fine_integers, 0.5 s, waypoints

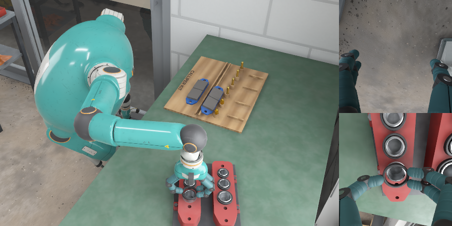R 341 -660 919, 0 0 -100, 99 -12 0, 38, tips 0 -28 129, 12 27 131, -12 27 131. L 85 354 217, 0 0 -100, 0 -100 0, 126, tips 0 75 145, 12 -74 147, -12 -74 147. Base. Camera 242 -1273 1812, 5 73 -68, 100 -7 0
34118,-66025,91928,23452,20883,-24,3823,0,-2831,12949,1152,2708,13111,-1151,2696,13062,8512,35358,21712,-31366,11,39,12610,0,7513,14545,1151,-7407,14654,-1152,-7406,14654,0,0,0

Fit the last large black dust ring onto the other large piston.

34214,-65958,91038,23370,20938,-7,2332,0,-2527,12825,1151,2507,13075,-1151,2486,12930,8467,35382,21715,-31414,-11,-14,12610,0,7515,14544,1152,-7407,14654,-1151,-7407,14654,-3,13,2
